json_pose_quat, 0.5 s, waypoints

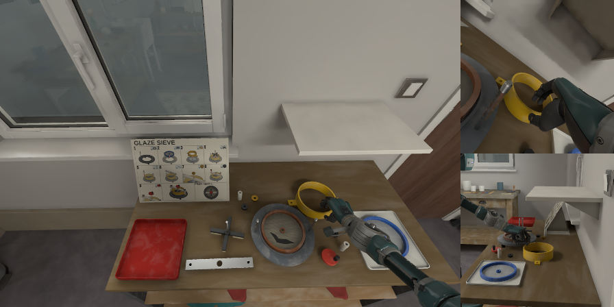R 524 -420 68, 35 0 -94, 94 -3 35, 27, tips 15 26 124, 24 67 125, 6 68 125, -10 41 61, -22 40 55. Base. Camera 133 -10 821, 71 -3 -71, -4 -100 0
{"arm": {"position": [0.524, -0.420, 0.068], "rotation": [0.122, 0.707, 0.684, 0.129], "gripper": 0.027, "thumb": [0.015, 0.026, 0.124], "index": [0.024, 0.067, 0.125], "middle": [0.006, 0.068, 0.125], "ring": [-0.010, 0.041, 0.061], "little": [-0.022, 0.040, 0.055]}, "base": [0.000, 0.000, 0.000]}

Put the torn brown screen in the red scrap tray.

{"arm": {"position": [0.524, -0.420, 0.076], "rotation": [0.121, 0.707, 0.685, 0.129], "index": [0.024, 0.067, 0.126], "ring": [-0.010, 0.040, 0.066], "little": [-0.021, 0.039, 0.059]}}
